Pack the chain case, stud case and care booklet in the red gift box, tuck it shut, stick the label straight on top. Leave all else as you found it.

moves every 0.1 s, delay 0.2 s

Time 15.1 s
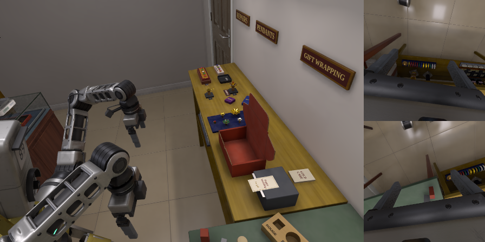C537 R452632328500600500502500600110e407591274 L438638417500600500502500600110e376603446

hold
R500498500 L500498500
R500491500e500491500 L500491500e500491500
R500483500e500482500 L500483500e500482500
R500477500e500478500 L500477500e500478500
R500474500e500479502 L500474500e500477498
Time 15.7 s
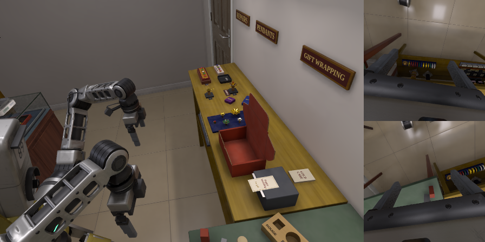C537 R452629328500600500502500600110e407590274 L438635417500600500502500600110e376602446

R500476500e500480501 L500476500e500478499
R500479500e500480500 L500479500e500480500
R500481500e500480500 L500481500e500480501
R500481500e500479500 L500481500e500480500
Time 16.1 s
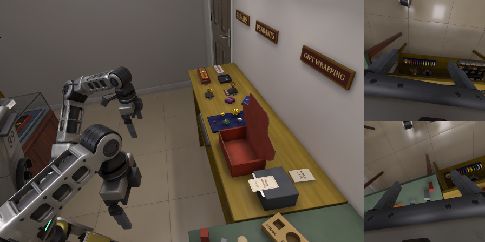C537 R452619328500600500502500600110e407581274 L438624417500600500502500600110e376592445

R500482500e500479499 L500482500e500480501
R500487500e501481498 L500487500e500483502
Re501490498
L500499500
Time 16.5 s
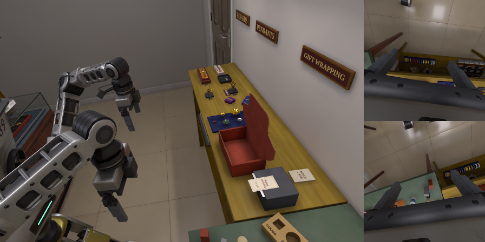C537 R452610328500600500502500600110e407572274 L438616417500600500502500600110e376583446

hold
R500498500
hold
hold
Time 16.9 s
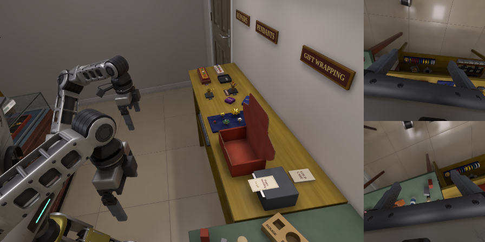C537 R452610328500600500502500600110e407569273 L438616417500600500502500600110e376581446

L501500501
R500500500 L503501501500500499500
L505503502499500498500
L507505503498501496500e498503503
L510506504498501495500e497502502
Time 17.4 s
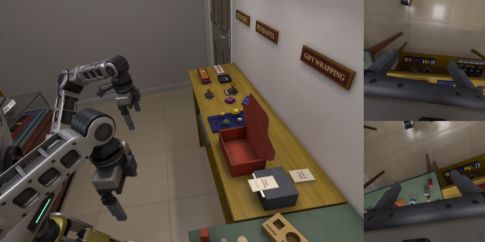C537 R452610328500600500502500600110e407569274 L439616417501600500502500600110e376581446

L513506505498501494500e498503503
L516508506498502493500e498504504
L518509508498502491500e497505505
L520509509498502490500e496506505
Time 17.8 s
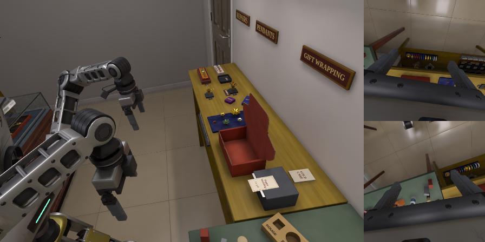C537 R452610328500600500502500600110e407569274 L443618418507600497503503600110e375582447

L522510510498503489500e497507505
L524511512498503488500e496508506
L526511513498503487500e496509507
L527511515499504485500e496509507
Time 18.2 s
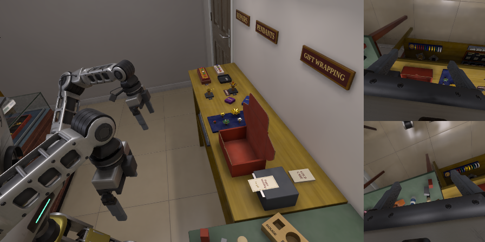C537 R452610328500600500502500600110e407569274 L452623422521597493508506600110e374585449

L527512516500505484500e495510508
L527511517501505483500e495511508
L528511518502505483500e496513508
L528511519503505482500e496513507
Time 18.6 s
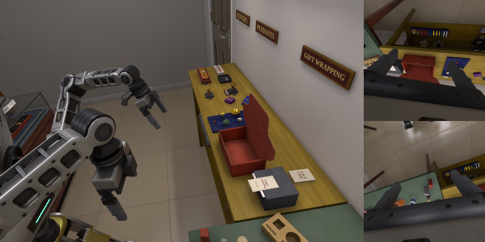C537 R452610328500600500502500600110e407569274 L464628428541591488515506599110e372589453

L527511519504506481500e495514508
L525510518505506480500e496514508
L524510517507506480500e496515508
L522510516508507479500e497516507
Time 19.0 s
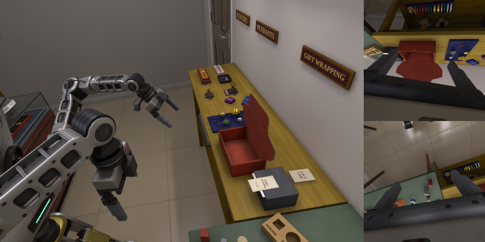C537 R452610328500600500502500600110e407569274 L476633436562577487524497597110e371594456

L520508514508507479500e496517507
L517507511509507478500e497517507
L514507509511507477500e497518507
L510506507513508476500e496520507
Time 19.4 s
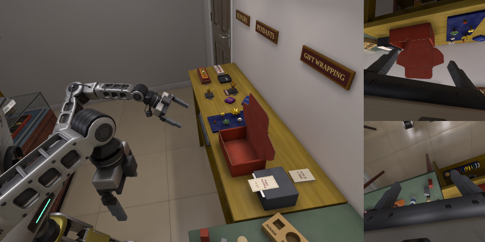C537 R452610328500600500502500600110e407569274 L486637442582556486530479593110e369601459

L507503506514508475500e497523505
L505501505517507473500e499524506
L503499503523507471500e501530506
L502498498529508470500e502538506
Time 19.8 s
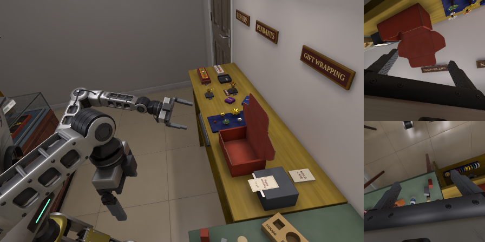C537 R452610328500600500502500600110e407569274 L491640445595526483528452583110e368611463

L504497493532507471500
L508498487533506475500
Re500501500 L512501481533505478500e518534499
L515500474533505479500e523529497
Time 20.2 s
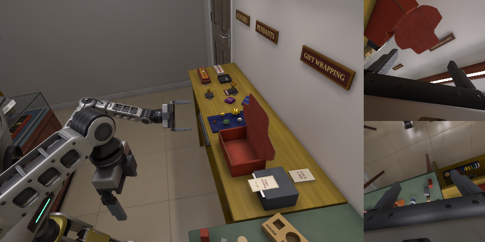C537 R452610328500600500502500600110e407569273 L492639445596490475506416554110e370625465

L518499463537506477500e530526494
L519501456537507479500e532520492
L517501453536508480500e532513491
L516500448536509478500e535508489
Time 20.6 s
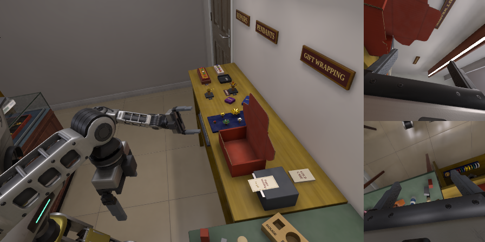C537 R452610328500600500502500600110e407569274 L498639433587475458476403508110e379638463

L515501445536510478500e536504487
L513502445537510477500e535498486
L512503446538511477500e534491485
L510503449538512477500e533487484
